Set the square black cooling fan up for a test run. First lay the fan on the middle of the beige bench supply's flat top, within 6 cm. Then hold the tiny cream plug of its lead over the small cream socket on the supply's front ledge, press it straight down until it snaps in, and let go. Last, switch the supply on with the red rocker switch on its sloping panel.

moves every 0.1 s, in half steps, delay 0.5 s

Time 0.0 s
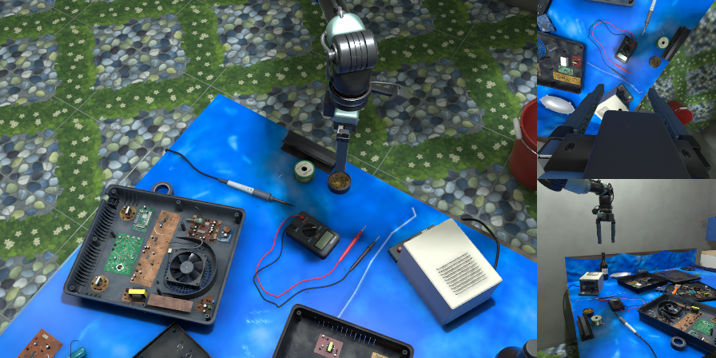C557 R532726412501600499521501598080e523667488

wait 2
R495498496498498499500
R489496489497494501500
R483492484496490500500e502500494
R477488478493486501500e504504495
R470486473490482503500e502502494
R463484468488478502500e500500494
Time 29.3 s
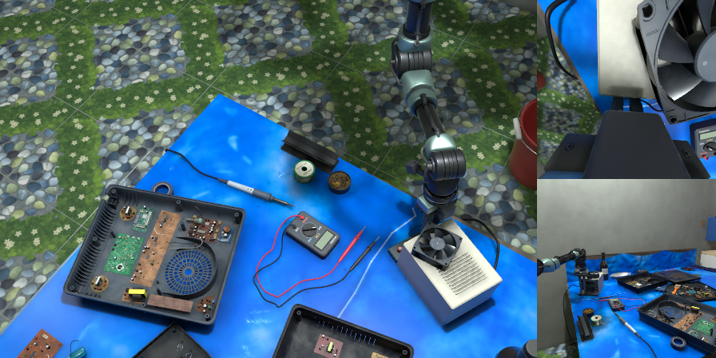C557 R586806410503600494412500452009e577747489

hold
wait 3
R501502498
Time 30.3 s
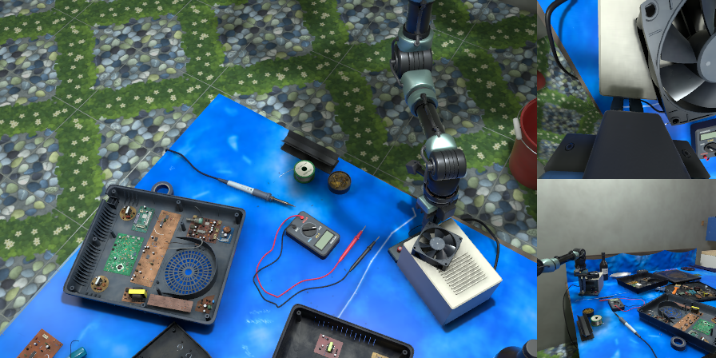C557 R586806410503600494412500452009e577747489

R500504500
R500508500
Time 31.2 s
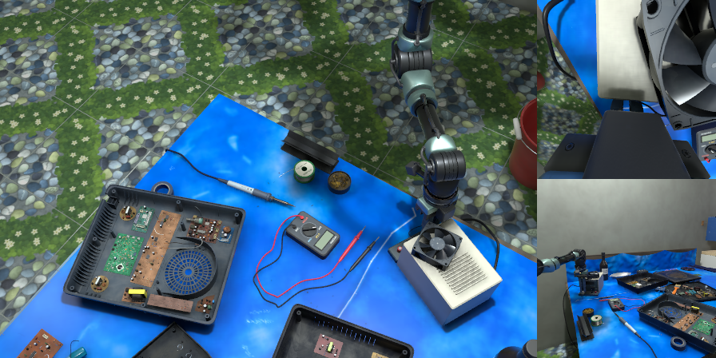C557 R586807410503600494412500452009e577747489

R500504500
R500500500
R500498500
R500496500
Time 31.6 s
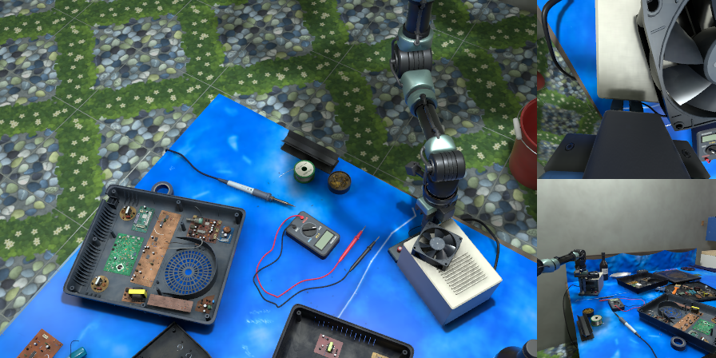C557 R586807410503600494412500452009e577747489

hold
hold
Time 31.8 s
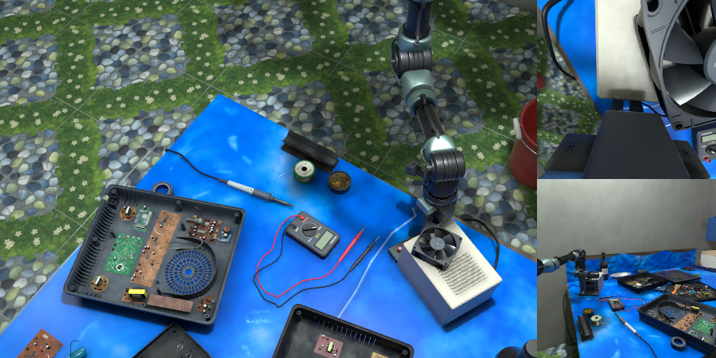C557 R586807410503600494412500452009e577747489

R500496500500500500511
hold
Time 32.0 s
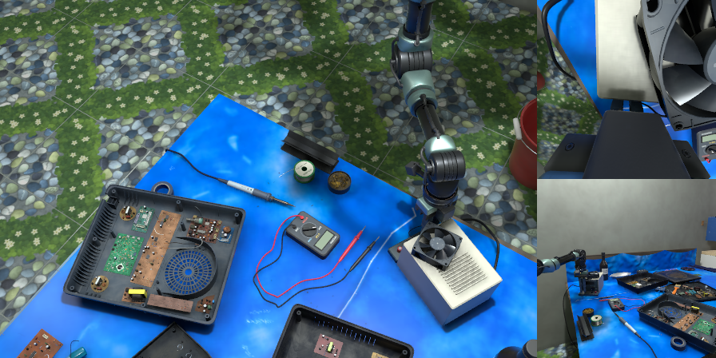C557 R586807410503600494412500452009e577748489

hold
hold
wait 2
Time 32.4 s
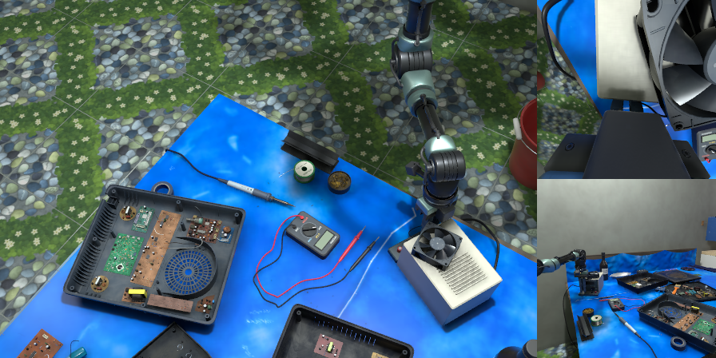C557 R586807410503600494412500452009e577747489

R501490503500500500480
R503480503
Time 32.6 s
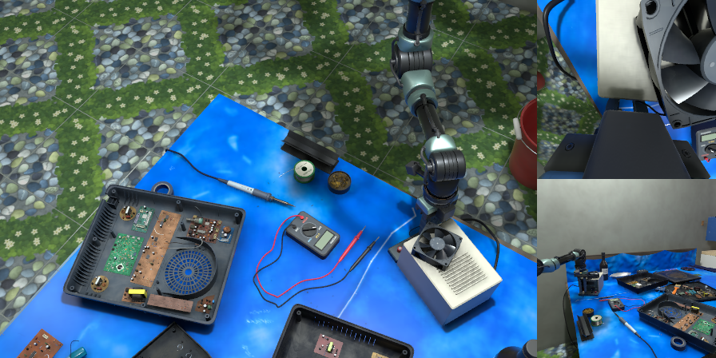C557 R586807410503600494412500452020e577747489

R503482503
R502490501
R501496498
R502498494
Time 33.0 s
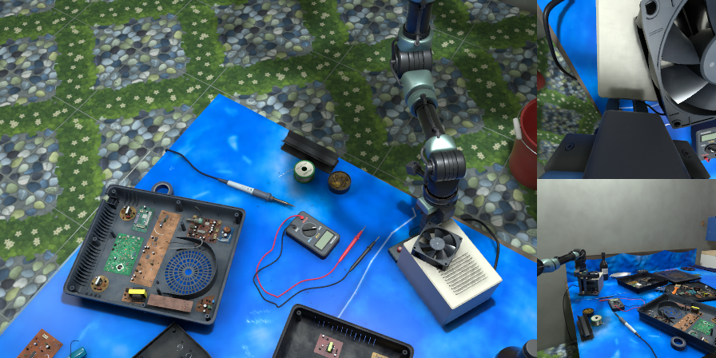C557 R586807410503600494412500452020e577747489

R505498493
R505500493
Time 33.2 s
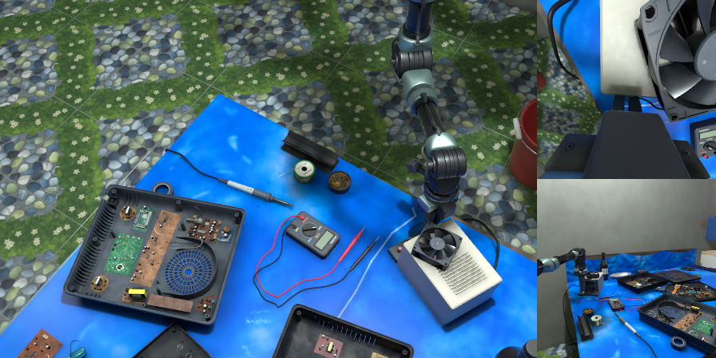C557 R586804410503600494412500452000e577747489

R505500493
R506500491
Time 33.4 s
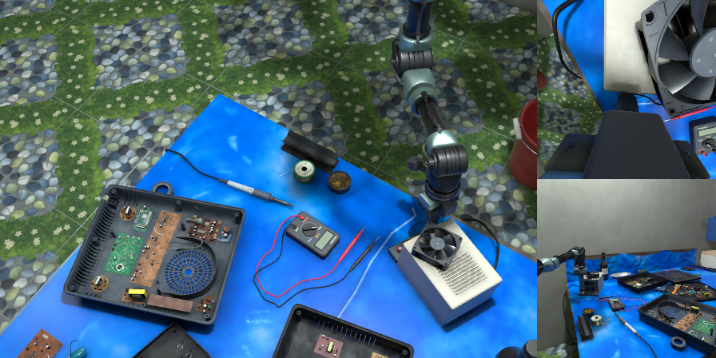C557 R586803410503600494412500452000e577747489

R506502490
R504500489
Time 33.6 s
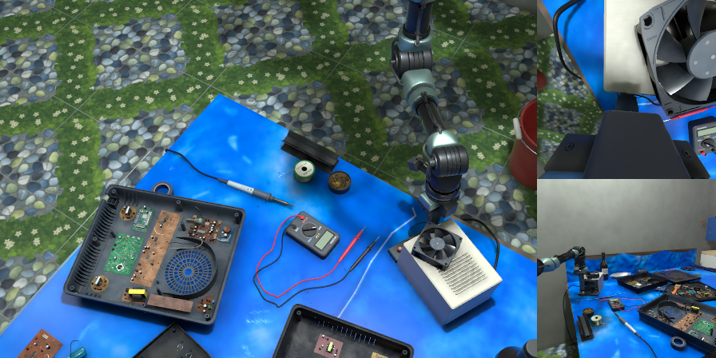C557 R587803410503600494412500452000e577747488

R505498487
hold
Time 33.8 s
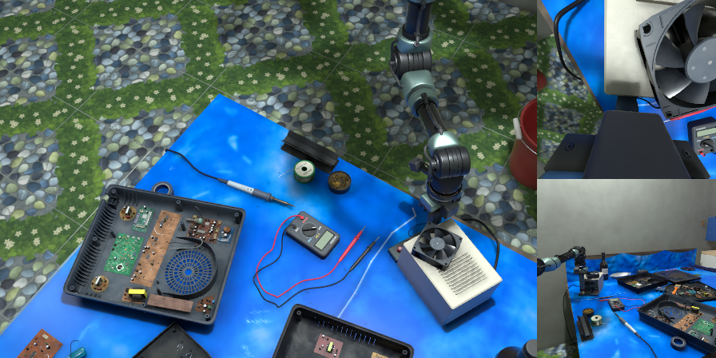C557 R587803409503600494412500452000e577747487

hold
R503500493
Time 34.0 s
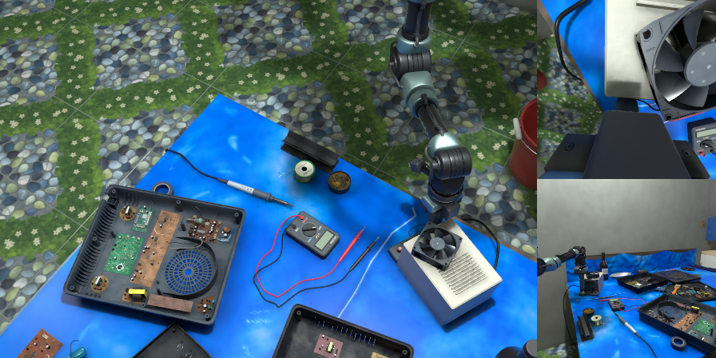C557 R587803409503600495412500452000e576747487

R501496496494500498540
R493492506494500498540
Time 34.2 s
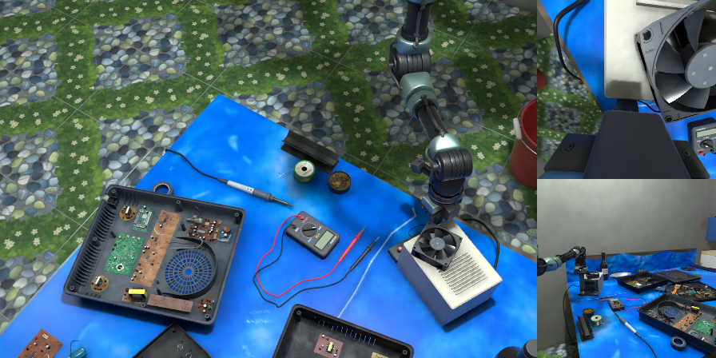C557 R587803409502600496412500452000e576747486

R484488517492500499540
R477482525487500501540
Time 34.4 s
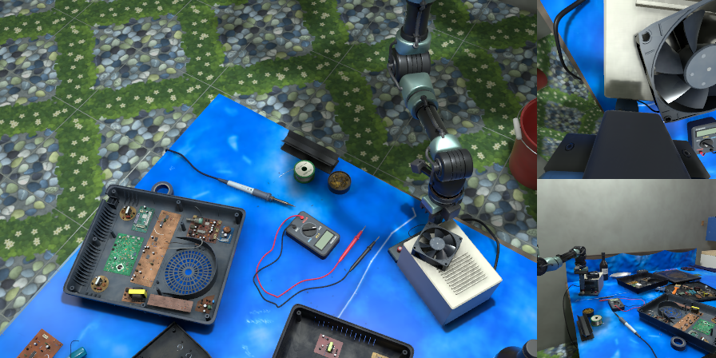C557 R587803409502600496412500453000e575747485

R471476525480500503540
R462472524471500503534
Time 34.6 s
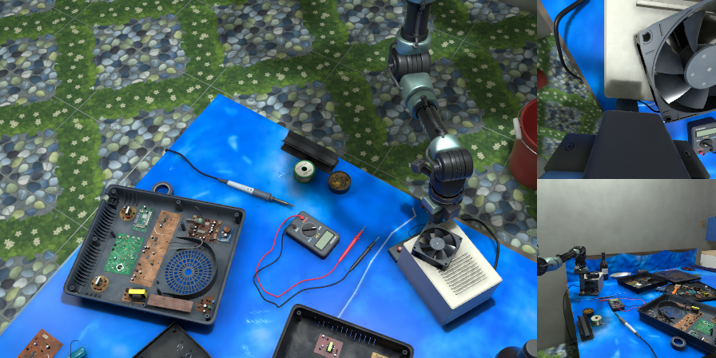C557 R587803409502600496412500452000e576747486

R457468521465500505500
R455464521463500507500
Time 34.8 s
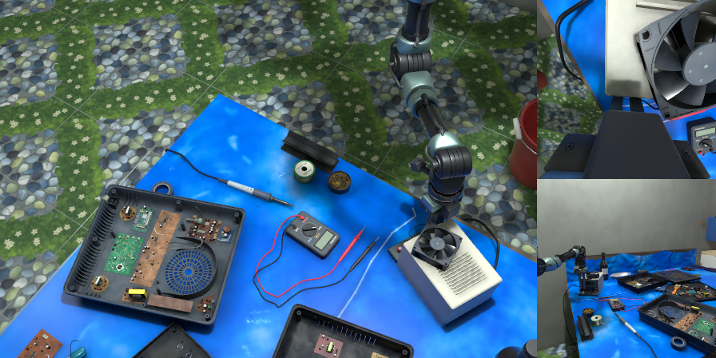C557 R587802409503600494412500452018e577747488

R456464519463500507500
R461466517465500505500
